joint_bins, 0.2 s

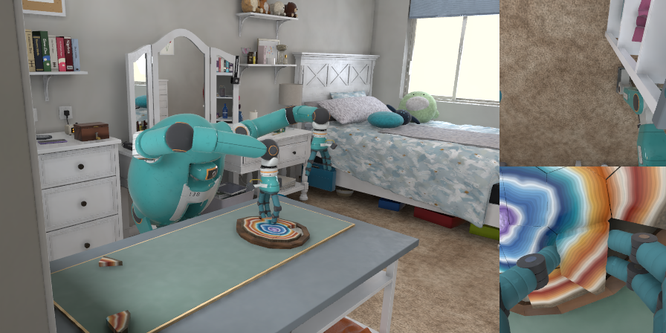R joints 131 47 -94 91 -80 77 90, 557 -46 45, 11 -3 -99, -94 33 -11, 33, tips 0 -25 145, 12 25 147, -12 24 147. L joints 58 106 -16 112 -73 95 -57, 428 406 110, 0 0 -100, 0 -100 0, 126, tips 0 75 145, 12 -74 147, -12 -74 147. Torso joints 343. Base. Camera 1456 -1085 575, -67 70 -25, 71 70 2

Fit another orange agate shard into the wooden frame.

131 129 125 139 116 124 140 37 128 128 128 128 128 128 128 128 128 128 128 128 128 128 128 128 255 128 128 128 128 128 128 128 128 128 128 128 128 128
